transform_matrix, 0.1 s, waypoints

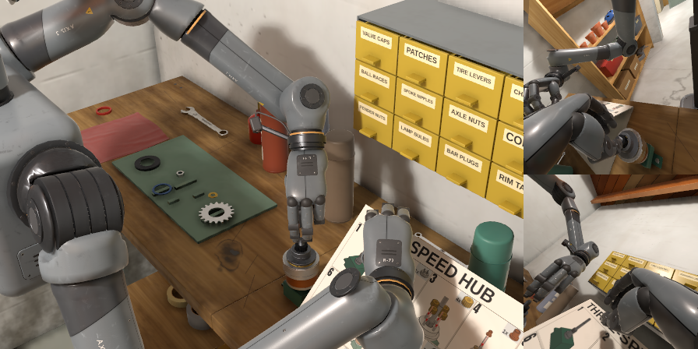R 472 -359 1131, 62 55 -56, 40 39 83, 12, tips 17 32 124, 25 61 124, 6 61 124, -14 61 121. L 448 -195 1064, 0 -1 -100, 62 79 0, 20, tips 19 -29 124, 25 -66 125, 6 -65 124, -13 -42 62. Base. Camera -139 -918 1780, 48 68 -54, 80 -60 -5
right matrix: -0.677 0.400 0.618 0.472 0.736 0.390 0.554 -0.359 -0.019 0.829 -0.559 1.131; gripper: 0.012; thumb: 0.017 0.032 0.124; index: 0.025 0.061 0.124; middle: 0.006 0.061 0.124; ring: -0.014 0.061 0.121
left matrix: -0.788 0.616 0.004 0.448 0.616 0.788 -0.006 -0.195 -0.007 -0.002 -1.000 1.064; gripper: 0.020; thumb: 0.019 -0.029 0.124; index: 0.025 -0.066 0.125; middle: 0.006 -0.065 0.124; ring: -0.013 -0.042 0.062
base: 0.000 0.000 0.000

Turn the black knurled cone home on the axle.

right matrix: -0.677 0.401 0.617 0.472 0.736 0.390 0.554 -0.359 -0.019 0.829 -0.559 1.131; thumb: 0.017 0.032 0.123; index: 0.025 0.061 0.125; middle: 0.006 0.061 0.125
left matrix: -0.788 0.616 0.002 0.448 0.616 0.788 -0.005 -0.194 -0.005 -0.002 -1.000 1.062; gripper: 0.021; thumb: 0.018 -0.029 0.124; index: 0.025 -0.066 0.124; middle: 0.006 -0.064 0.124; ring: -0.013 -0.041 0.065
base: 0.000 0.000 0.001
